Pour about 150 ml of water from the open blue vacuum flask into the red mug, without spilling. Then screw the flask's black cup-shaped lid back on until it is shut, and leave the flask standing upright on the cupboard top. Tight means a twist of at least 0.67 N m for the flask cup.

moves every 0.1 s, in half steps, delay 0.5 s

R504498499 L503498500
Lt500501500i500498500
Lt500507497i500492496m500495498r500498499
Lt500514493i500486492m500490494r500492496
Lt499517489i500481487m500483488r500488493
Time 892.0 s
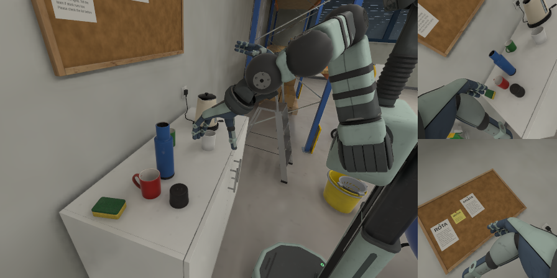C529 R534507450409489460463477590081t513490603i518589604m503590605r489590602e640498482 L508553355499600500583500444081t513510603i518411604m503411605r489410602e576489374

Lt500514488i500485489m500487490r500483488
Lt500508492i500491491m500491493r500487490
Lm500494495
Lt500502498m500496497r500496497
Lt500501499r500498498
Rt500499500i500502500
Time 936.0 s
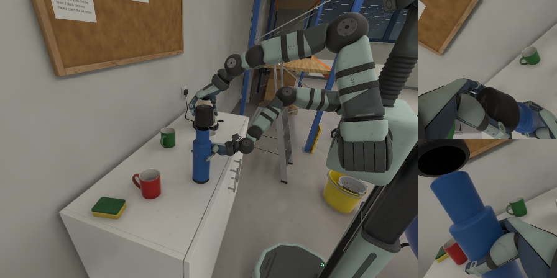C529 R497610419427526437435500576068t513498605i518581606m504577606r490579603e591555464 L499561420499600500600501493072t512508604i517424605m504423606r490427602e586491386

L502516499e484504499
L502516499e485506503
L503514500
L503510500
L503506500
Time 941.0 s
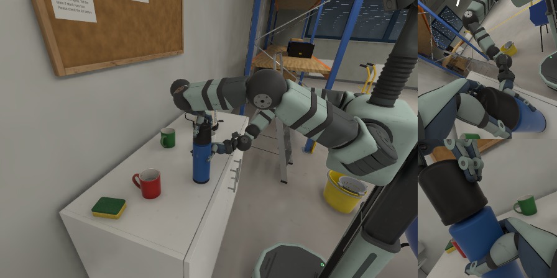C529 R497609418436526428425500566069t512497605i518581606m503576606r490578603e591553465 L499579418501600501437501422073t513507604i517422605m504422605r489427602e535522360

L504476502t500505497i500496500m500495500r500495500
R504504502 L504468502501496502500t500507497i500492499m500490499r500492500
L504466502500480500500i500491499m500490499r500490500
L505470504500464500500m500494499r500491499
L507482507500450500500t500500501m500498500r500492499
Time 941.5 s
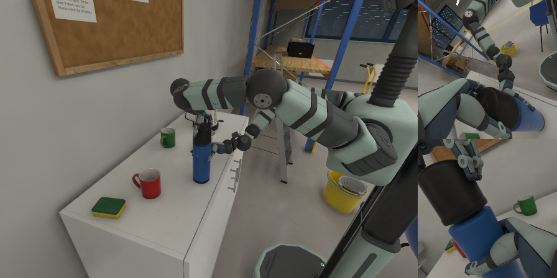C529 R497609418436526428425500566069t512497605i518581606m503576606r490578603e591553465 L499579418501600500438501422075t513508604i518420605m504420606r489425602e535522360

L507492507500440500500
L505496507500432500500t500498501i500501500
Rt498537499i500484502m501484498 L503498505498426501500t500497501
L502498503497420500500t500497501
L501498502500416500500
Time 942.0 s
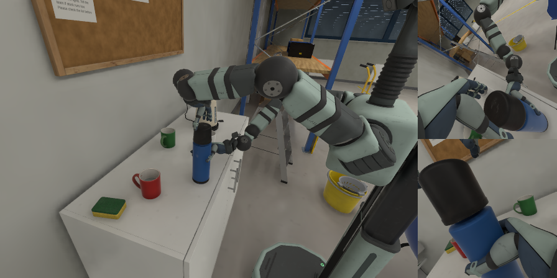C529 R497610418436526428425500567069t512497605i518581606m503576606r490578603e591553465 L499571419500600501454501411081t513515601i518410604m504409605r489413602e539515358

L502500503500414500500
L502500503498414501500
L502498503498414501500
L504498502500416500500
Rt499537499 L502498503500418500500
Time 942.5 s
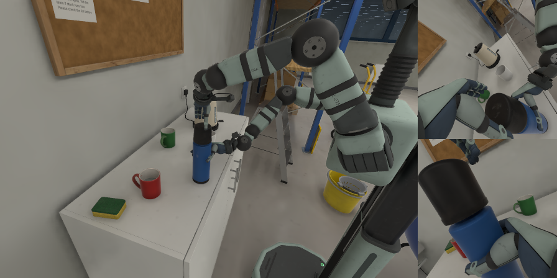C529 R497610418436525428425500567069t512497605i518581606m504576606r490578603e591554465 L499571419501600500524500403081t513512603i518411604m504409605r489410602e556497361

L501500502499422498500
L501500502499428498500
L501502502500436500500e506518543
L503506500500444500500e492518530
L502510499500456500500e482520523
